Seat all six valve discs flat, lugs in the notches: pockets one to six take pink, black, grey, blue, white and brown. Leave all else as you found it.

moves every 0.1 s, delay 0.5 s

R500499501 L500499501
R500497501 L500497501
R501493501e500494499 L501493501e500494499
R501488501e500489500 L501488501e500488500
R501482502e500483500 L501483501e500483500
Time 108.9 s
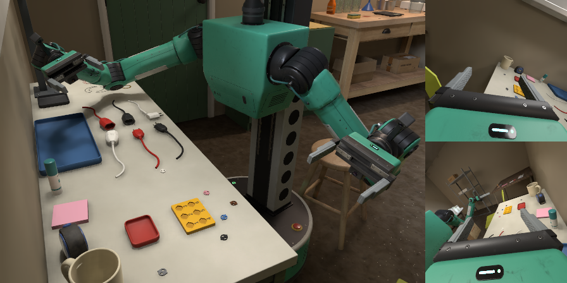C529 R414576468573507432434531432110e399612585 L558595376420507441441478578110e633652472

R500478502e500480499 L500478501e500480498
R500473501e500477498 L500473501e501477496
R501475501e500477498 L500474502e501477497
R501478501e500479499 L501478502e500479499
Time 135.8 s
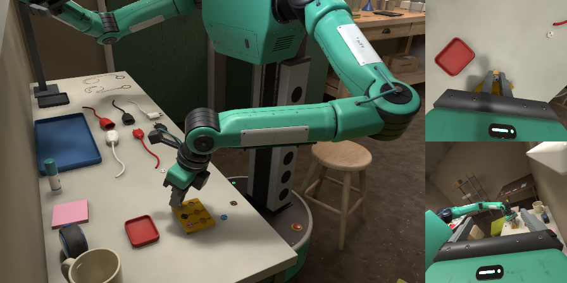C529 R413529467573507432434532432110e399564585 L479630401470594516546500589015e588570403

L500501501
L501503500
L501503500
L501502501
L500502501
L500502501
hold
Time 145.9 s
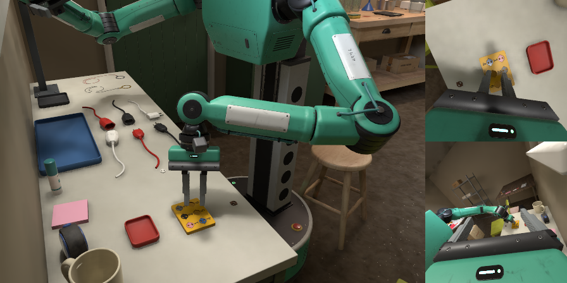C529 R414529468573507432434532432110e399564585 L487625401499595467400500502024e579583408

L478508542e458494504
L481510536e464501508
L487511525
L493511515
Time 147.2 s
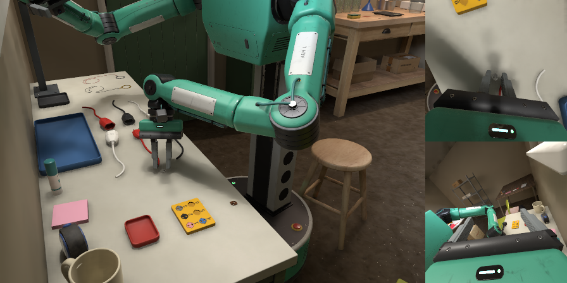C529 R413529468573507432434532432110e399564585 L465631441499595468400500503024e545580409

L501500500
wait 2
L500502500
L500505500
L500506500
L501504500
L501503500
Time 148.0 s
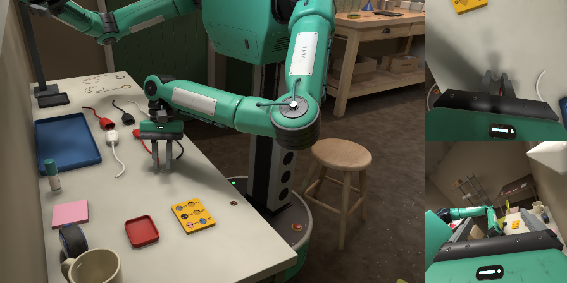C529 R413529468573507432434532432110e399564585 L466631440499595468400500503024e545580409

L501502500
hold
L501501501
hold
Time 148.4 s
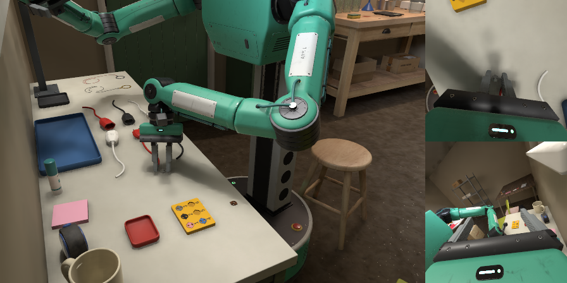C529 R413529468573507432434532432110e399564585 L466634440499595468400500503024e546580409

hold
hold
L501501500500500500490
hold
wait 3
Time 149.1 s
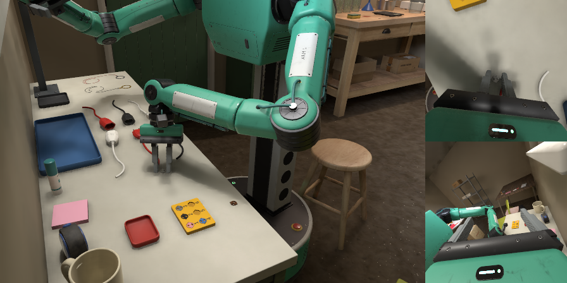C529 R413529468573507432434532432110e399564585 L466634440499595468400500503024e546581409

hold
L503493496500499500500
L507485490500498500500
L512481480500497500500
L518482471500496500500
L522485464500495500500
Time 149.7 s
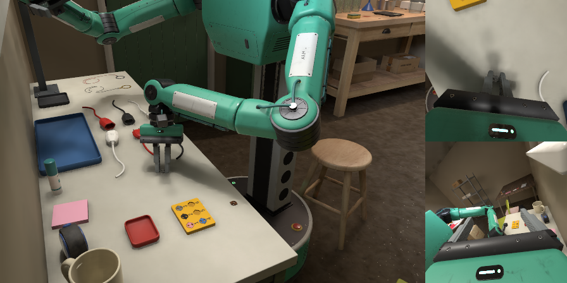C529 R413529468573507432434532432110e399564585 L466634440499595468400500503015e546581409

L524490461500495500500
L524494459500495500500
L524497460500495499500e530484491
L524499460499495500500
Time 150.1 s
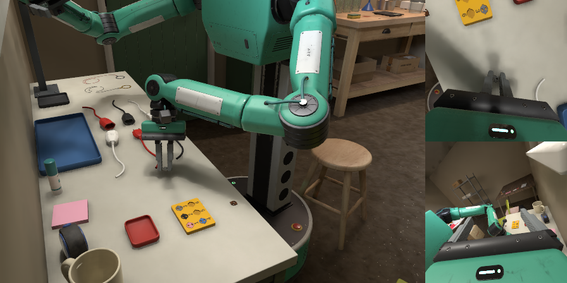C529 R413529468573507432434532432110e399564585 L470627432500595468400500498015e552576405

L523502460499495500500
L522506464500496500500
L519509470500496500500
L513510479500497500500
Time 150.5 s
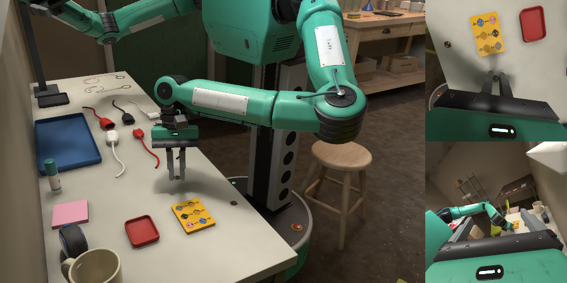C529 R413529468573507432434532432110e399564585 L481624414503595468400500491015e567569400

L507509488500498500500
L503505496
L501501500
hold
